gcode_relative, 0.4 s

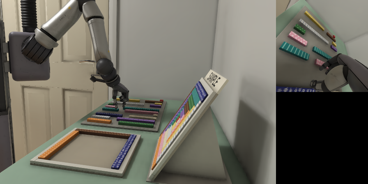R 394 -282 50, -1 -9 -100, 93 36 -4, 19, tips 13 17 105, 12 61 105, 6 36 62, -8 34 55. Base. Camera 18 -1165 302, 46 87 -19, 89 -46 3

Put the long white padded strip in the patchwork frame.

G91 G1 X56.1 Y76.5 Z0.2 A-2.0 B-2.5 C16.3 S19.0
